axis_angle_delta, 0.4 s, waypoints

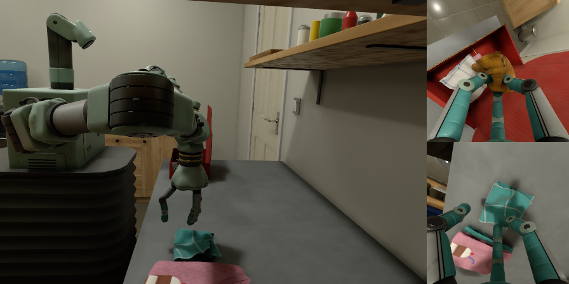R 400 -187 91, 0 0 -100, 100 -7 0, 38, tips 0 -61 146, 9 5 146, -9 5 147. L 402 478 170, 0 70 -71, 1 71 70, 10, tips 0 12 148, 13 -8 148, -10 -6 146. Base. Camera 386 -898 443, 10 98 -20, 100 -9 4

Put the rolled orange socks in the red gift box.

right position: 0.0 0.0 0.0; rotation: 1.00 -0.02 -0.01 0.1; gripper: 3.8; thumb: 0.0 0.0 0.0; index: 0.0 0.0 0.1; middle: 0.0 0.0 0.0
left position: 0.3 10.3 -1.4; rotation: 0.55 -0.31 0.78 0.6; gripper: 0.0; thumb: 0.0 -1.2 -0.6; index: -1.5 1.0 -0.8; middle: 1.1 0.7 -0.7
base: 0.0 0.0 0.0
